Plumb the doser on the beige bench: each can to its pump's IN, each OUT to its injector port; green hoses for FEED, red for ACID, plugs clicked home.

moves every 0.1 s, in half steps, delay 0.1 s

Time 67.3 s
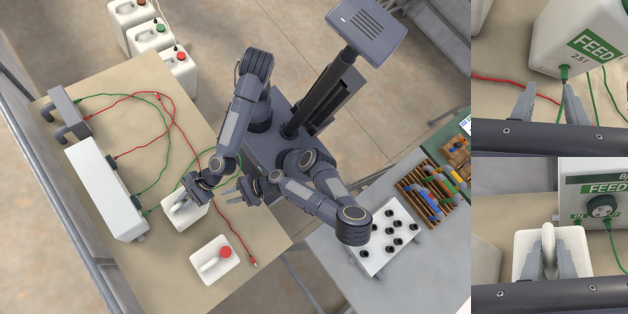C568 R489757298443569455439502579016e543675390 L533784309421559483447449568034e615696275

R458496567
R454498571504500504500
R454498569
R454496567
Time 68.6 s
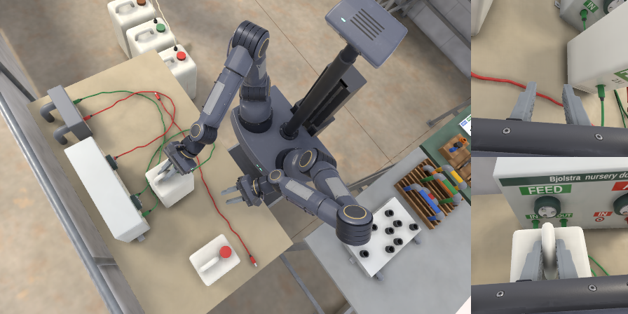C568 R474756320443568454438500578016e538673405 L533784309421559483447449568034e615696275

L500498504
hold
R494502510
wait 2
R492498512
R490494514
R490492514
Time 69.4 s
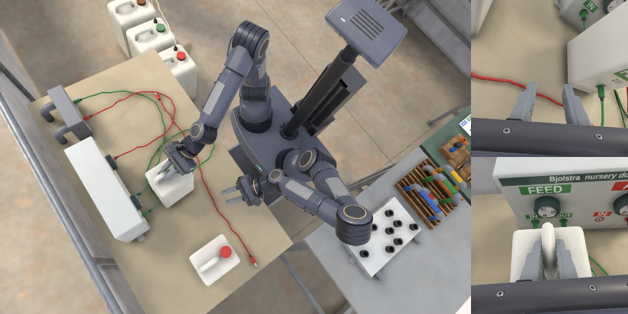C568 R474756321443568454438501578016e538673405 L533784309421559483447449568034e615696275

R490490514 L500498504
R492490512
R494492510
R498494504
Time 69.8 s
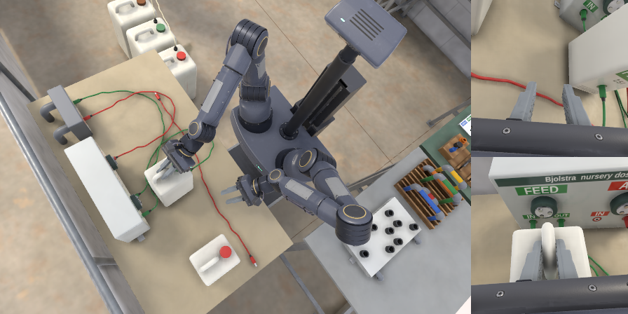C568 R473756322443569455438500579016e538673406 L532784309421559483447449568034e615696275

R502496500
R502500500 L500500502
R502500502
R498500504
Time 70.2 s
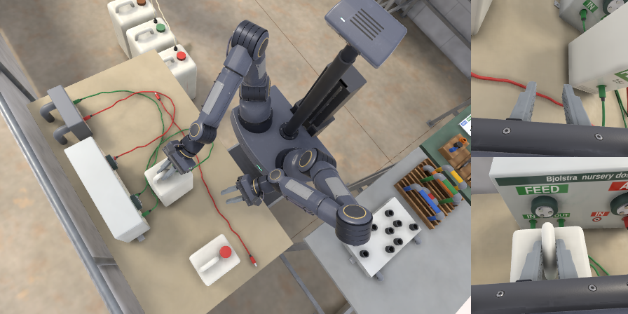C568 R474757321443569455438499579016e538673405 L533784309421559483447449568034e615696275

hold
hold
hold
R494492510
R492486512
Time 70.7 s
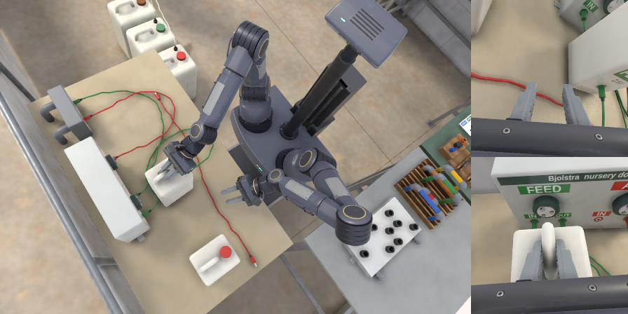C568 R474757321443569455438499578016e538673405 L533784309421559483447449568034e614696275

R488484512
R486482510
R488482508
R492482506
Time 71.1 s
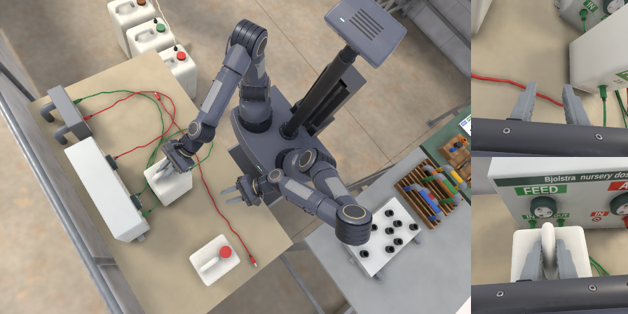C568 R472757322443569455438500579016e537673406 L532784309421559483447449568034e615696275

R498486504
R504492500
R510496496
R510498494
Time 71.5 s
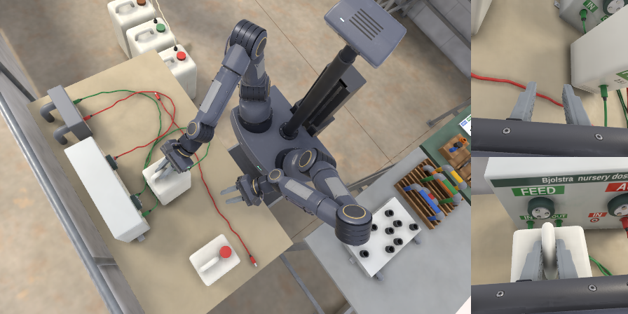C568 R472757322442569456438499579016e538673405 L532784309421559483447449568034e615696275

hold
R504496502
hold
hold
R504496502498500500518
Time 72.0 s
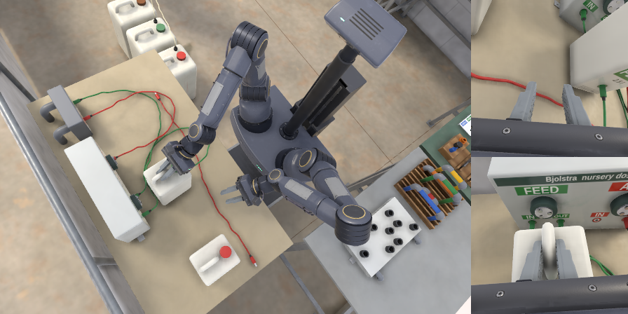C568 R472757321442569456438499579016e538673404 L532784309421559483447449568034e614696275

hold
hold
hold
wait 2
R502496504 L502496502
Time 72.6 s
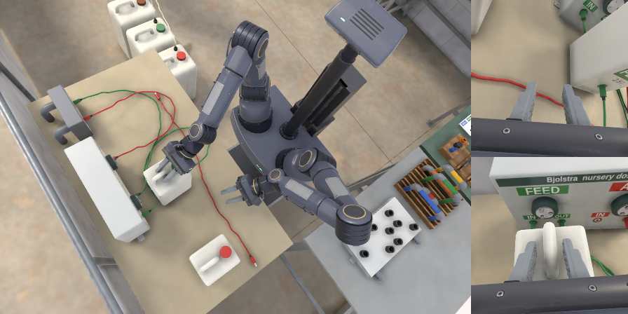C568 R473757321442568455438499579034e538673405 L533784309421559483447449568034e615696275

R510478510 L512480504498498500500
R520456520498504500500 L524462505498496498500
R529436531498512500500 L530452501494490496500
R533428541498522498500 L528454493492482494500
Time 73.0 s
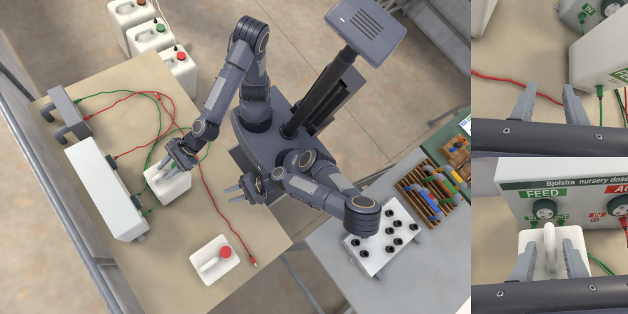C568 R476749324441568457441500581034e540671412 L536778309423560479444452567034e622686286

R525440549500530498500 L520466484490476492500
R515460556500536500500 L511480474490470490500
R504482562500538500500 L509490468490470490500
R496494570500540500500 L513494466492470490500
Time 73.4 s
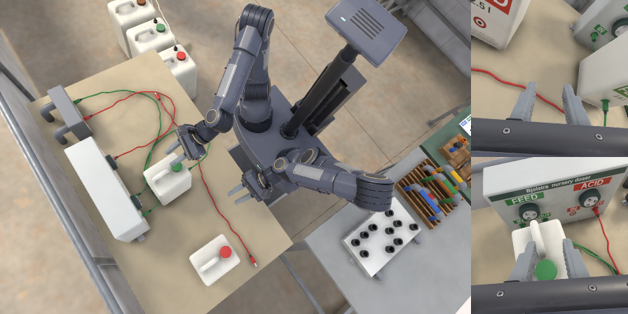C568 R480740335433568471462501592034e543670421 L539773304432562461429460558034e622680295

R490504578500540500500 L517494466492470490500
R488510578500538500500 L519496466492470490500
R486516578502538500500 L517496464494470490500
R484520580502540500500 L517496464494470490500
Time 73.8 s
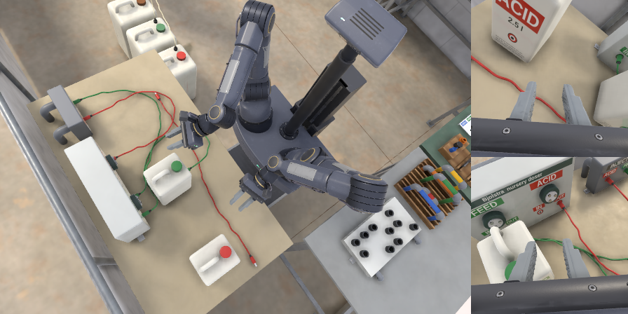C568 R478742351428568491489501599034e544670424 L542772297447564444416468543034e617681294

R484524580500540500500 L519498464494470490500
R484528580500538500500 L521498463496470490500
R484530578500538500500 L521500463496472490500
R484532580502540500500e504498484 L521502463496472490500
